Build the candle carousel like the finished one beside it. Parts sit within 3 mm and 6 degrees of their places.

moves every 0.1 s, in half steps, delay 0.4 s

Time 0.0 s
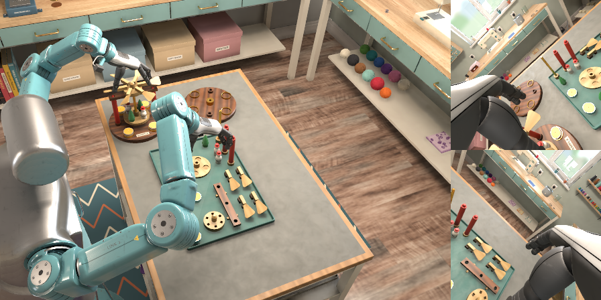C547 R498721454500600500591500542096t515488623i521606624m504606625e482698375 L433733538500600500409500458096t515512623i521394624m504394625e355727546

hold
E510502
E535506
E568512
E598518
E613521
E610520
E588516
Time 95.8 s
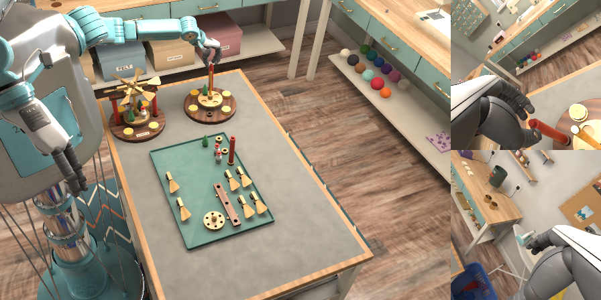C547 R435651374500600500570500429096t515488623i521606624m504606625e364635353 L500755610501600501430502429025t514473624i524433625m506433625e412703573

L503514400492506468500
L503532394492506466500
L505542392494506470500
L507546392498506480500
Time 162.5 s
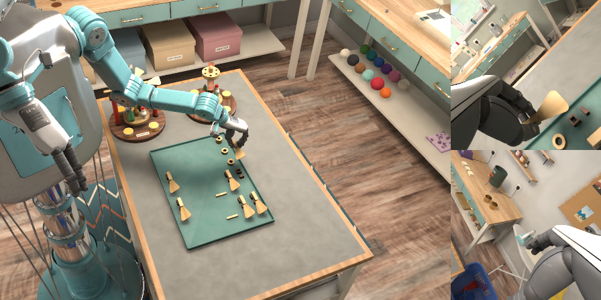C547 R435651374500600500570500429096t515488623i521606624m504606625e364635353 L522775519501600500405501470008t515465624i523442626m506442625e429732535

L467450596500514500500
L467450594500514500500
L467450594500516502500
L467450596500516502500
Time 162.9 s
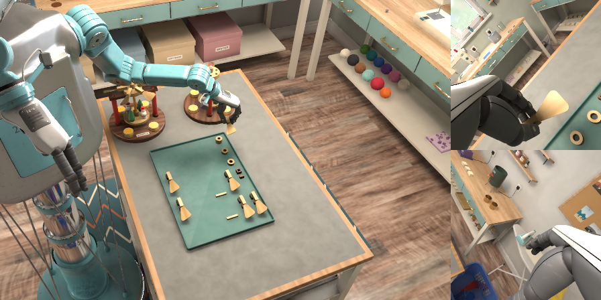C547 R435651374500600500570500429096t515488623i521606624m504606625e364635353 L515764539500600500402500481008t515465624i523442626m506442625e421723552

L467452598500514500500
L467456596500514500500
L469462588500512500500
L473472580500508500500
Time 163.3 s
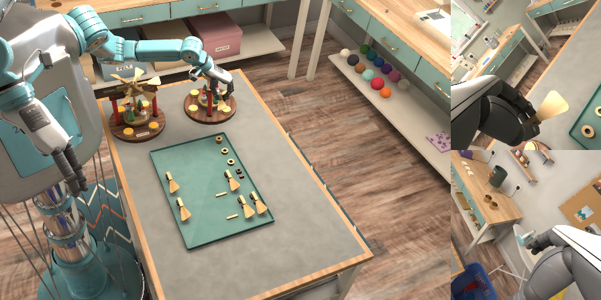C547 R435651374500600500570500429096t515488623i521606624m504606625e364635353 L508753559500600500400500492008t515465624i523442626m506442625e412713565

L479488560500504500500
L486502540
L492508520
hold
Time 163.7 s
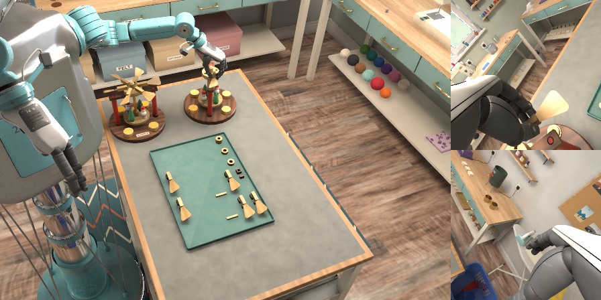C547 R435651374500600500570500429096t515488623i521606624m504606625e364635353 L501745580500600500400500501008t515465624i523442626m506442625e407704571

hold
hold
L502516498
L502530498500502500500
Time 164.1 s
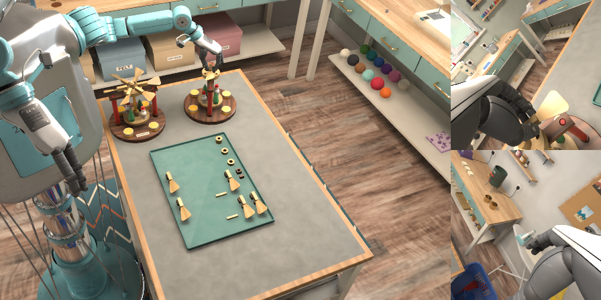C547 R435651374500600500570500429096t515488623i521606624m504606625e364635353 L500746583500600500400500501008t515465624i523442626m506442625e406703572

L500534500
L500528500
L500524500
L500520500
hold
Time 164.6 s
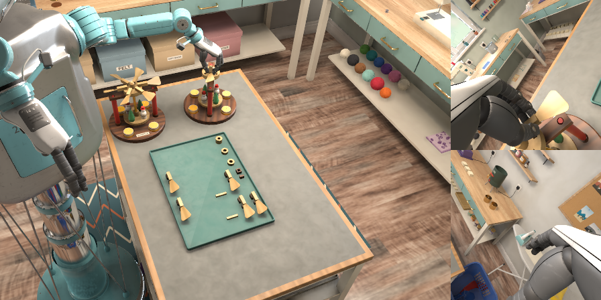C547 R435651374500600500570500429096t515488623i521606624m504606625e364635353 L500751583500600500400500502008t515465624i523442626m506442625e406705571

L500504500
hold
hold
hold
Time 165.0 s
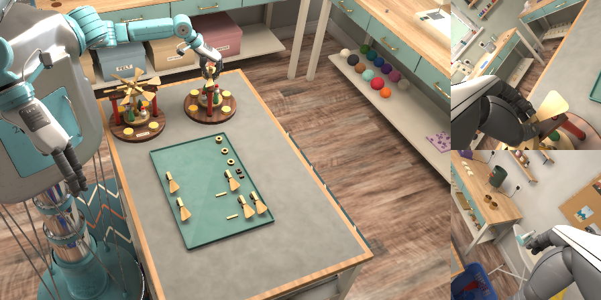C547 R435651374500600500570500429096t515488623i521606624m504606625e364635353 L500755583500600500400500502008t515465624i523442626m506442625e406706570

Lt500497499i500502499m500502499
Lt501500500i500501500m500501500
Lt500501500i500499500m500499500
Lt500501500i500498500m500498500
Lt500502500i500497500m500497500
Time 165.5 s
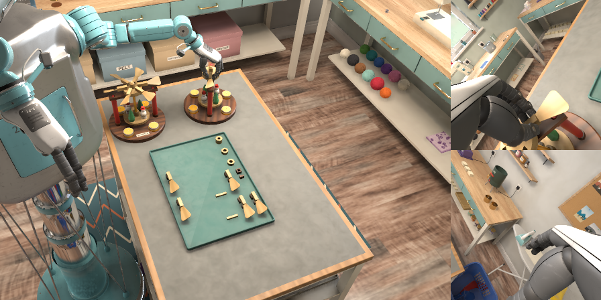C547 R435651374500600500570500429096t515488623i521606624m504606625e364635353 L500755583500600500400500502008t515465624i523442626m506442625e406706570

Lt500503500i500497500m500497500
Li500495500m500496500
Lt500501500i500497500
hold
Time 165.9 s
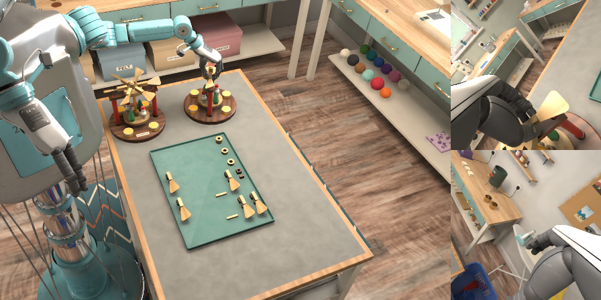C547 R435651374500600500570500429096t515488623i521606624m504606625e364635353 L500755583500600500400500502012t515467624i524440626m507440625e406706570

hold
L500488498
L502466494
L506454476
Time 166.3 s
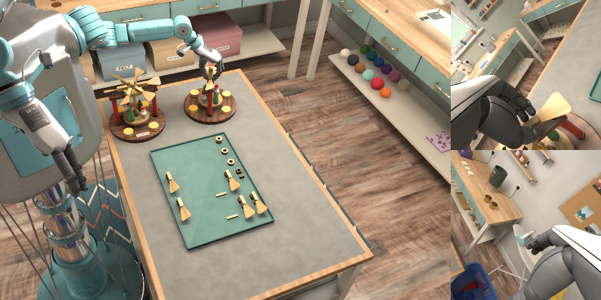C547 R435651374500600500570500429096t515488623i521606624m504606625e364635353 L500755583500600500400500502018t515470624i524436626m507436625e406706570

L509454448498498500500
L517468420498492500500t500502500i500498500m500498500
L523490400500488500500
L525508390500484500500m500499500
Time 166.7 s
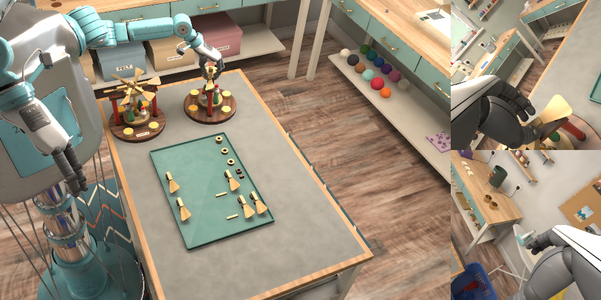C547 R435651374500600500570500429096t515488623i521606624m504606625e364635353 L500750582500600500400500502018t515469624i524436626m507436625e406705571

L523518386500484500500
L523524386500482500500t500501500
L525526388500482500500
L525528388500482500500
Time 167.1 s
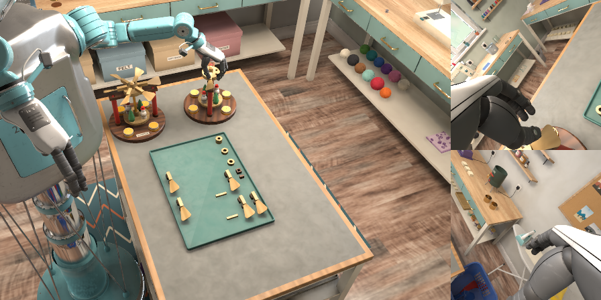C547 R435651374500600500570500429096t515488623i521606624m504606625e364635353 L504746562500600500400500494021t515471624i524435626m507434625e409709568

L525528388500484500500
L523528390500484500500
L523530390498484500500
L523536392498484500500
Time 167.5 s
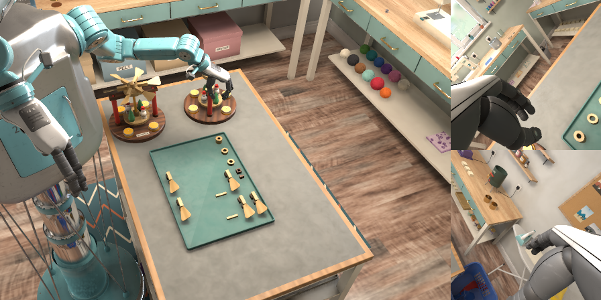C547 R435650374500600500570499429096t515488623i521606624m504606625e364635353 L509751541500600500401500483022t515471624i524434626m507435625e418718559

L523544394500484500500
L521558402500486500500
L517574414500490500500
L513584434
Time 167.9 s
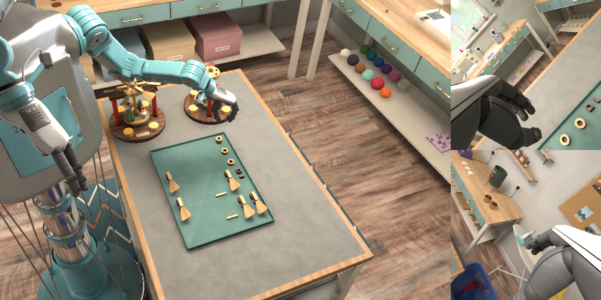C547 R435650374500600499570499429096t515488623i521606624m504606625e364635353 L514757518500600500404500471022t515472624i524434626m507435625e430727545

L508586456
L504574476
L502556490e500504490
L500534498e502500498
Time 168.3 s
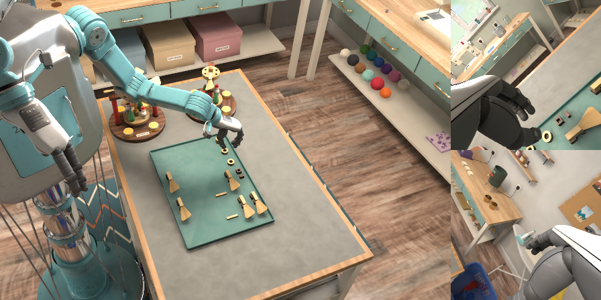C547 R435651374500600500570500429096t515488623i521606624m504606625e364635353 L518770498500600500407500463022t515472624i524434626m507435625e435732529

hold
hold
hold
L500516500
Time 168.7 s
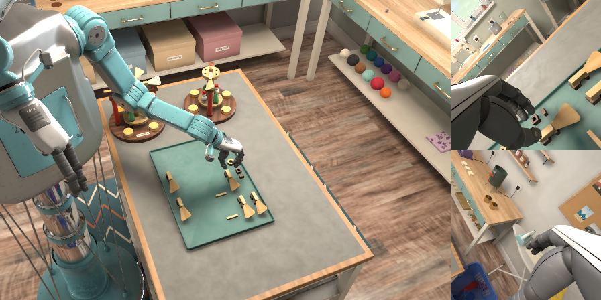C547 R435651374500600500570500429096t515488623i521606624m504606625e364635353 L519784494500600500407500463022t515472624i524434626m507435625e434733525

L500534502
L500544500
L500544500t500497500i500503500m500503500
L500536500t500496499i500503499m500502499
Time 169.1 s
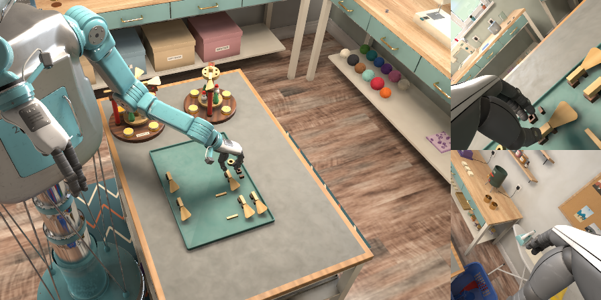C547 R435651374500600500570500429096t515488623i521606624m504606625e364635353 L519785494500600500407500463022t515472624i524434626m507435625e434733525

L500524500t500498500m500502500
L500512500t500498499i500502499m500501499
Lt500495499i500503499m500503499
Lt500501500i500499500m500501500
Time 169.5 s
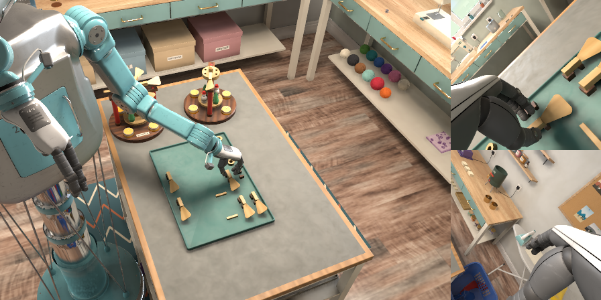C547 R435651374500600500570500429096t515488623i521606624m504606625e364635353 L519795494500600500407500463018t515470624i524436626m507437625e434734523

Lt500498500i500501500m500501500
Lt500496499i500501500m500502500
Lt500498501i500503501m500504501
Lt500498501
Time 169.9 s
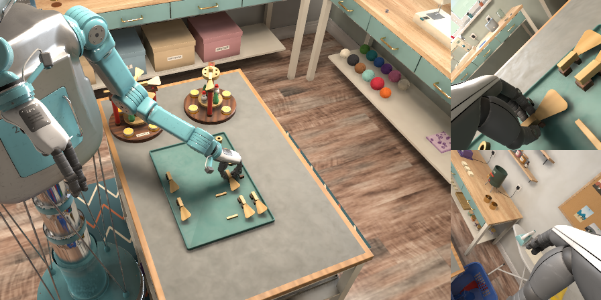C547 R435651374500600500570500429096t515488623i521606624m504606625e364635353 L519796494500600500407500463014t515467623i524438625m507439625e434734523

Lt500504501i500503500m500499500
Li500506500
Lt500498499i500501499m500502499
Lt500493498i500502499m500505499
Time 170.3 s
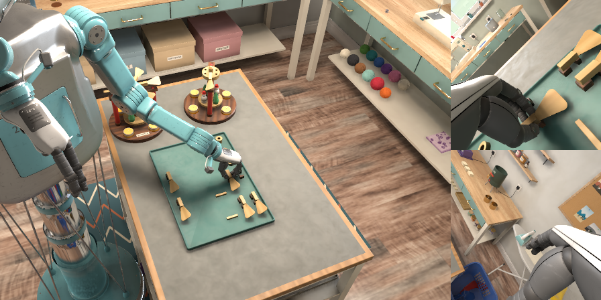C547 R435651374500600500570500429096t515488623i521606624m504606625e364635353 L519796494500600500407500463010t515466624i524440626m507441626e434734523

Lt501489498i499502499m500506499
Lt501491498i499503499
Lm499505498
Lt500493498i499504498
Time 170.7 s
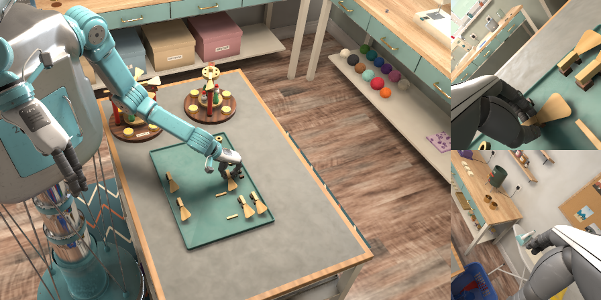C547 R435651374500600500570500429096t515488623i521606624m504606625e364635353 L519796494500600500407500463009t515466624i524442625m507441625e434734523

hold
L500498500
L500488500
L500474500
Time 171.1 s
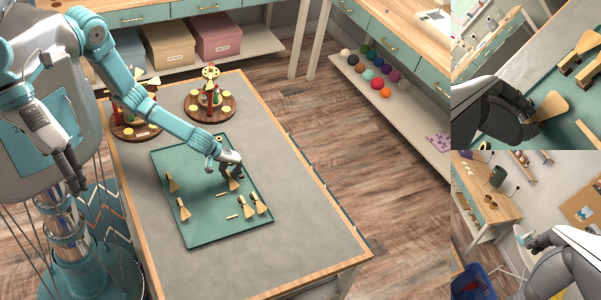C547 R435651374500600500570500429096t515488623i521606624m504606625e364635353 L519796494500600500407500463008t515465624i523442625m506442625e434734523

L500454504
L498432508
L498414522500498500500e502492534
L496406542500496500500
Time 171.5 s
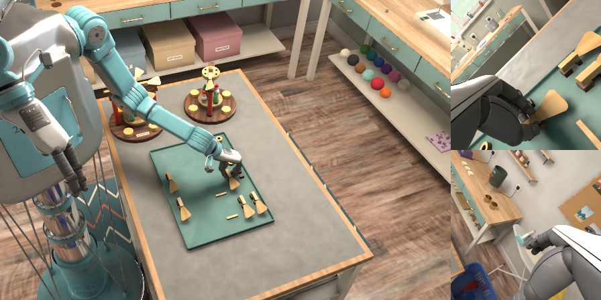C547 R435651374500600500570500429096t515488623i521606624m504606625e364635353 L519792494500600500407500463008t515465624i523442625m506442625e434734523

L495408562500494502500
L493416578500488502500
L491428590500482500500
L489440598500478500500
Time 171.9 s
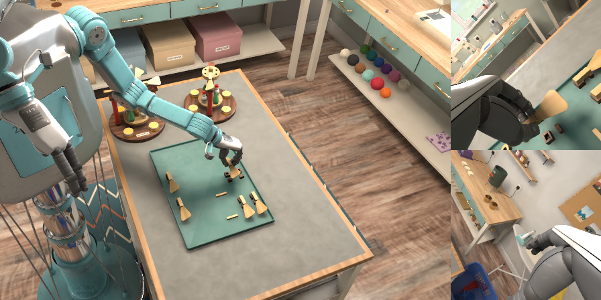C547 R435651374500600500570500429096t515488623i521606624m504606625e364635353 L518775500501600500408500461008t515465624i523442625m506442625e434732530

L489448604502476500500
L491454608502476502500
L491458608500474502500
L491460610500474500500e490480538
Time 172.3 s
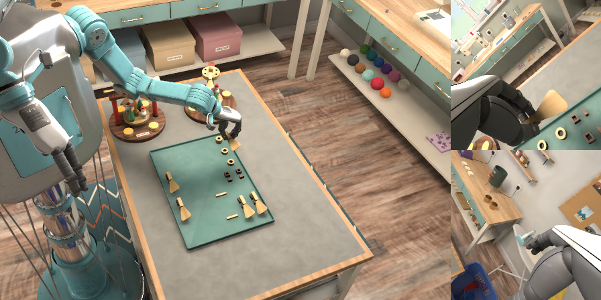C547 R435651374500600500570500429096t515488623i521606624m504606625e364635353 L516761517500600499413500451008t515465624i523442625m506442625e431729539

L489460610502474500500
L489458610502476500500
L489458608502476500500t499493498i500503500
L489460608500474500500
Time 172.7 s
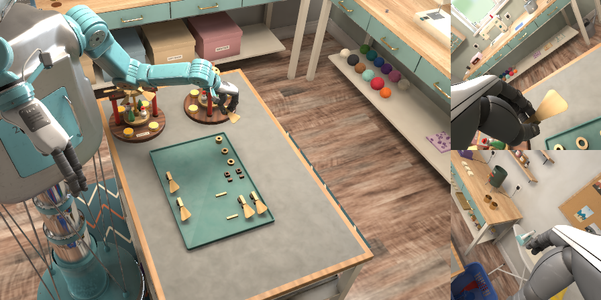C547 R435651374500600500570500429096t515488623i521606624m504606625e364635353 L514751542500600499424500434008t515465624i523442625m506442625e429726547

L489466610500474500500
L489472612502476500500
L489488606502480500500
L491508592502486500500e494484520
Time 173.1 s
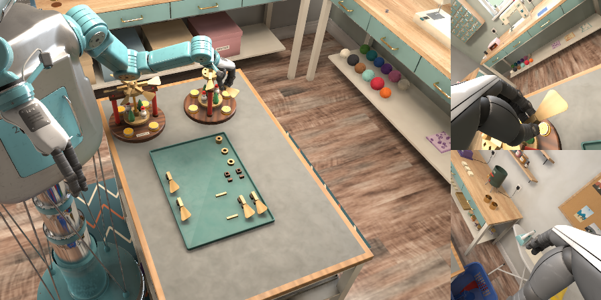C547 R435651374500600500570500429096t515488623i521606624m504606625e364635353 L512743562500600499436500423008t515465624i524442625m506442625e428722553

L495524564e490490514
L496532534502498500500
L498528512
L500514502
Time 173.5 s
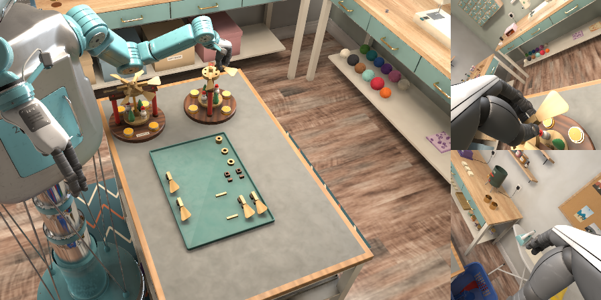C547 R435650374500600500570500429096t515488623i521606624m504606625e364635353 L510741586500600500448500415008t515465624i524442626m506442625e428718557

hold
hold
L500514496504498496500
L500528494508496494500
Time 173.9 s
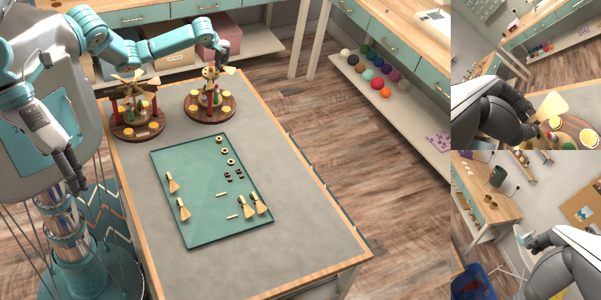C547 R435651374500600500570500429096t515488623i521606624m504606625e364635353 L509746589500600500448500415008t515465624i524442626m506442625e427719557

L498534496508496496500
L500530498506498498500
L500528500502500498500
L500524500
